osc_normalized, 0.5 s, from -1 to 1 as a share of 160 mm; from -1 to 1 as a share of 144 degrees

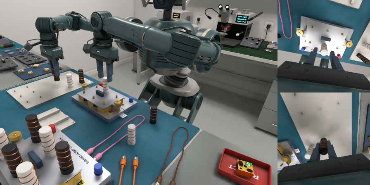R 451 -307 71, 0 0 -100, 0 -100 0, 22. L 384 -35 114, 1 0 -100, 0 -100 0, 42. Base. Camera 823 506 430, -67 -56 -49, -65 76 3

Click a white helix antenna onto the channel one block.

[-0.012, 0.595, 0.280, 0.000, 0.000, 0.000, 1.00, 0.173, 0.391, 0.223, 0.000, 0.000, 0.000, 0.24, 0.000, 0.000, 0.000]
